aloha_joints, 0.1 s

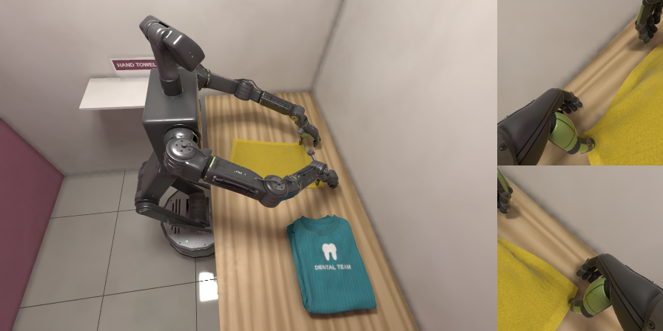R joints 73 23 -96 54 61 -37 41, 676 -150 36, 1 5 -100, 99 13 2, 46, tips 15 16 124, 21 77 125, 4 78 125, -13 78 122, -28 80 109. L joints 59 16 -64 53 44 -47 25, 671 105 32, 0 -5 -100, -98 22 -2, 67, tips 16 -6 125, 21 -88 125, 4 -87 125, -12 -88 122, -28 -89 109. Torso joints 462. Base. Camera 153 -676 1020, 14 55 -82, 99 -14 7
[1.034, 0.280, -1.123, 0.917, 0.776, -0.828, 0.438, 0.69, 0.016, -0.006, 0.125, 0.021, -0.088, 0.125, 0.004, -0.087, 0.125, -0.012, -0.088, 0.122, -0.028, -0.089, 0.109, 1.274, 0.394, -1.676, 0.942, 1.072, -0.642, 0.713, 0.48, 0.015, 0.016, 0.124, 0.021, 0.077, 0.125, 0.004, 0.078, 0.125, -0.013, 0.078, 0.122, -0.028, 0.080, 0.109, 0.462, 0.000, 0.000, 0.000]

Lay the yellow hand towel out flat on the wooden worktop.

[1.049, 0.302, -1.114, 0.980, 0.768, -0.896, 0.480, 0.96, 0.016, 0.007, 0.125, 0.021, -0.100, 0.125, 0.004, -0.100, 0.125, -0.012, -0.100, 0.122, -0.027, -0.098, 0.105, 1.311, 0.440, -1.683, 1.038, 1.049, -0.690, 0.772, 0.49, 0.015, 0.016, 0.124, 0.021, 0.077, 0.125, 0.004, 0.078, 0.125, -0.013, 0.078, 0.122, -0.028, 0.080, 0.109, 0.463, 0.000, 0.000, 0.000]
